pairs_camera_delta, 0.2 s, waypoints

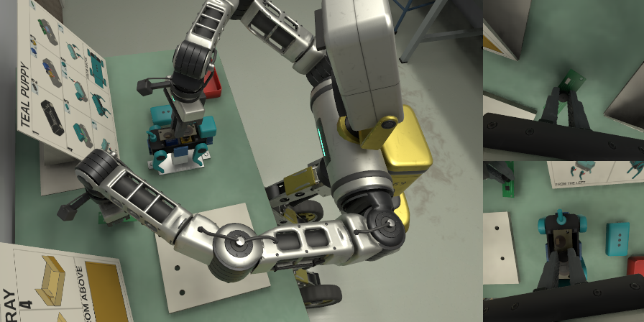R -149 -75 894, -26 56 78, -43 -80 42, 16. L -287 123 880, -12 51 85, -47 -78 40, 15. Base. Camera 888, 11 -51 -85

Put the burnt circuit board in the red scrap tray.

R: position x=-1 y=-27 z=-17 rotation rx=-0.2 ry=+0.8 rz=+1.3 grip=-5 | L: position x=+18 y=-33 z=-32 rotation rx=+0.2 ry=-0.8 rz=-1.3 grip=-4 | base forward=+0 left=+0 turn_left=+0.0
